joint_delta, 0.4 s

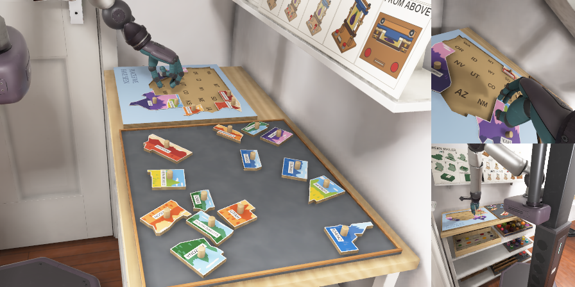R joints -69 61 -41 108 53 -3 13, 512 222 53, 8 -2 -100, 97 -22 8, 20, tips 15 29 124, 24 64 125, 6 65 125, -10 40 66, -22 39 60. Torso joints 720. Base. Camera 165 -879 511, 37 79 -49, 92 -39 6

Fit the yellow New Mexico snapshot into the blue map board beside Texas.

R772375701657255279511499t500499500i500501500m500500500r500500500l500500500 B500500500
